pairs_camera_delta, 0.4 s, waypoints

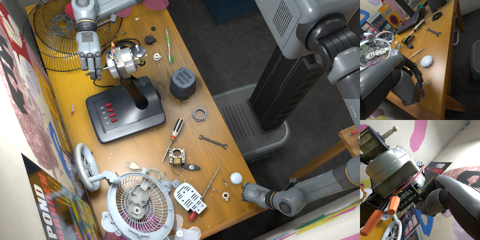R -264 -142 1131, 0 88 47, 20 47 -86, 0, tips 16 44 122, 24 51 125, 6 48 123, -14 43 56. L 268 286 1363, -5 38 92, 90 41 -12, 0, tips 17 -38 107, 24 -50 108, 6 -45 65, -13 -42 58. Base. Camera 1384, 4 -38 -93

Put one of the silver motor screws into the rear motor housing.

R: position x=+0 y=-1 z=-1 rotation rx=+0.1 ry=+0.1 rz=-0.1 thumb thumb_x=+5 thumb_y=+26 thumb_z=-14 index index_x=-2 index_y=-18 index_z=-8 middle middle_x=+0 middle_y=-10 middle_z=-6 ring ring_x=+0 ring_y=+0 ring_z=+0 | L: position x=+1 y=-5 z=-10 rotation rx=+0.1 ry=+0.0 rz=+0.0 thumb thumb_x=+1 thumb_y=-2 thumb_z=-1 index index_x=+0 index_y=+2 index_z=-2 middle middle_x=+0 middle_y=+0 middle_z=+0 ring ring_x=+0 ring_y=+1 ring_z=+0 | base forward=+0 left=+0 turn_left=+0.0
